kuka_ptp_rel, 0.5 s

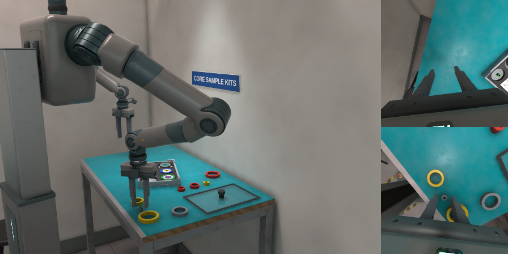R joints 50 42 -124 132 -155 75 -106, 228 -204 29, 0 0 -100, 58 -82 0, 40. L joints 85 57 -123 98 81 -53 59, 542 421 129, 0 0 -100, 26 -97 0, 64. Torso joints 918. Camera -435 -1243 612, 65 73 -22, 74 -67 -1

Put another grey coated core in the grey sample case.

R: PTP_REL {A1 -0.33, A2 -0.27, A3 0.04, A4 -0.78, A5 -0.08, A6 -0.42, A7 -0.09}
